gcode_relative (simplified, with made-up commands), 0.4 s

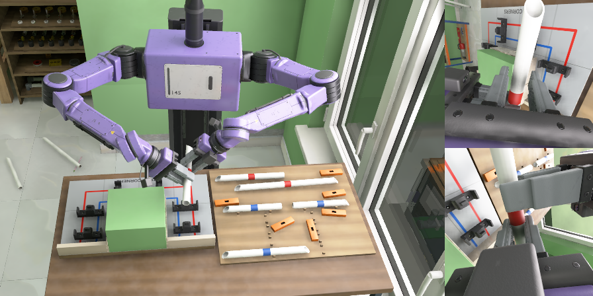R 517 -2 201, 0 77 -64, 0 64 77, 21. L 463 1 203, 0 -66 -75, 0 75 -66, 33. Base. Camera 1578 57 1349, -72 3 -69, 0 100 4

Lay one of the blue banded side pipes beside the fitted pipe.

T1 G91 G1 X3.0 Y-36.9 Z-18.5 A-3.2 B-0.4 C0.1 S0.4
T2 G91 G1 X-0.4 Y28.7 Z16.7 A1.8 B-0.1 C-3.0 S33.0
